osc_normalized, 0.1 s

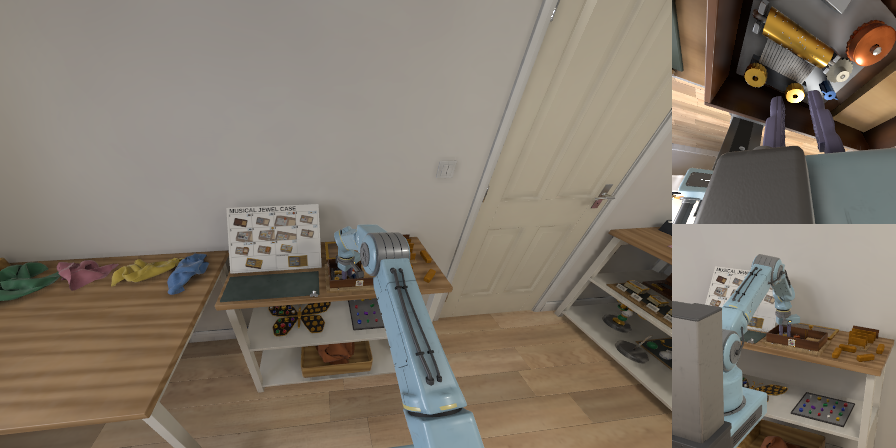R 718 68 852, 0 0 -100, 65 -76 0, 25. Base. Camera 29 176 1535, 85 -8 -52, -10 -100 0

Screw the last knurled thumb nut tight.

[-0.006, -0.015, -0.001, -0.001, 0.001, 0.333, 0.32, 0.000, 0.000, 0.000]
